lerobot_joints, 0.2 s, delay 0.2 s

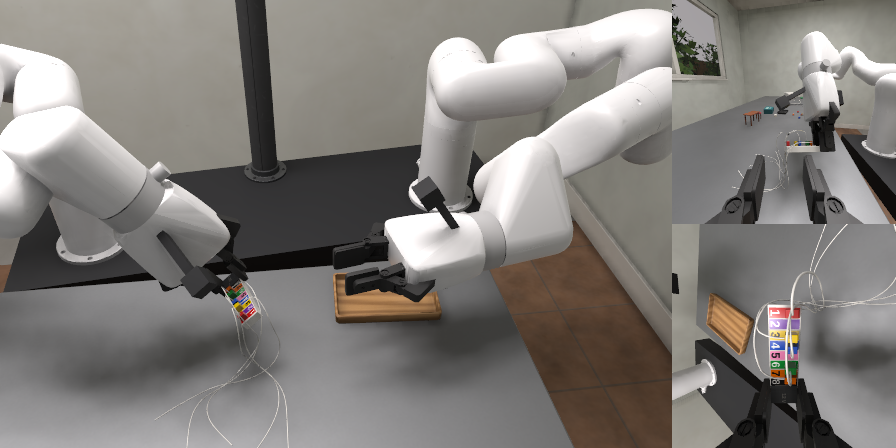R joints 100 -66 -78 150 -49 47 46, 365 -102 901, -5 52 -85, 23 -82 -52, 24. L joints -76 81 86 149 40 16 -130, 438 60 943, 9 -100 0, -100 -9 0, 38. Camera 931 -78 1420, -76 17 -62, 22 98 0
{"right_j1.pos": 99.5, "right_j2.pos": -66.0, "right_j3.pos": -77.6, "right_j4.pos": 150.4, "right_j5.pos": -49.0, "right_j6.pos": 47.5, "right_j7.pos": 46.1, "right_grip.pos": 27, "left_j1.pos": -75.9, "left_j2.pos": 80.7, "left_j3.pos": 85.7, "left_j4.pos": 148.6, "left_j5.pos": 39.8, "left_j6.pos": 16.3, "left_j7.pos": -129.7, "left_grip.pos": 43}

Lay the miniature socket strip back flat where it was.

{"right_j1.pos": 105.1, "right_j2.pos": -62.2, "right_j3.pos": -75.7, "right_j4.pos": 149.2, "right_j5.pos": -53.4, "right_j6.pos": 53.0, "right_j7.pos": 38.8, "right_grip.pos": 0, "left_j1.pos": -75.9, "left_j2.pos": 80.7, "left_j3.pos": 85.7, "left_j4.pos": 148.6, "left_j5.pos": 39.8, "left_j6.pos": 16.3, "left_j7.pos": -129.7, "left_grip.pos": 43}
